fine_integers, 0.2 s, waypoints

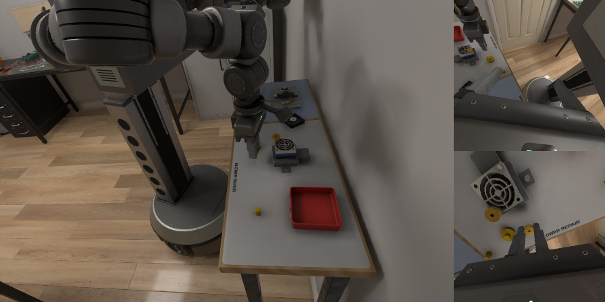R 499 -190 40, 0 0 -100, 9 -100 0, 18. L 343 72 217, -22 -76 -61, -96 29 -2, 110. Base. Camera 693 -612 461, -41 63 -66, 89 43 -15
49919,-19003,3963,-31378,-1448,10,1843,34343,7150,21738,13740,-18776,6989,11000,0,0,0

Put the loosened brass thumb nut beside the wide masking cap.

49936,-19001,1846,-31357,1840,12,38,34317,7123,21746,13734,-18781,6990,11000,20,-1,-2
